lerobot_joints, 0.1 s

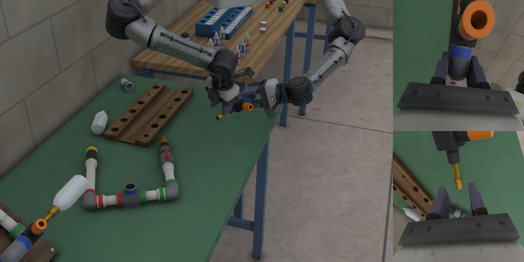R joints 74 61 -100 109 93 -77 -61, 399 -308 967, -30 13 -94, 92 30 -25, 37. L joints 52 3 -88 69 131 -63 -7, 350 -176 935, -68 -67 -29, -22 -20 96, 34. Torso joints 452. Base. Camera 1591 -951 1730, -77 36 -53, 44 90 -3
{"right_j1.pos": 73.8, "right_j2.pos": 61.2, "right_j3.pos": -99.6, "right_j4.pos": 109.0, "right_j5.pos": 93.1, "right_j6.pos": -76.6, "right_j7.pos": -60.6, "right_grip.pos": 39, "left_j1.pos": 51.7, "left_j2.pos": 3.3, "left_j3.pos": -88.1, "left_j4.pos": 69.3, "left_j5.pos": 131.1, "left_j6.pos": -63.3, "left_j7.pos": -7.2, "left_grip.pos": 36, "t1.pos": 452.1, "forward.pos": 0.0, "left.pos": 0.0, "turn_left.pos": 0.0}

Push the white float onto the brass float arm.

{"right_j1.pos": 74.0, "right_j2.pos": 63.6, "right_j3.pos": -99.9, "right_j4.pos": 110.3, "right_j5.pos": 93.4, "right_j6.pos": -78.0, "right_j7.pos": -56.4, "right_grip.pos": 62, "left_j1.pos": 51.7, "left_j2.pos": 3.2, "left_j3.pos": -88.1, "left_j4.pos": 69.3, "left_j5.pos": 131.1, "left_j6.pos": -63.3, "left_j7.pos": -7.3, "left_grip.pos": 0, "t1.pos": 452.1, "forward.pos": 0.0, "left.pos": 0.0, "turn_left.pos": 0.0}
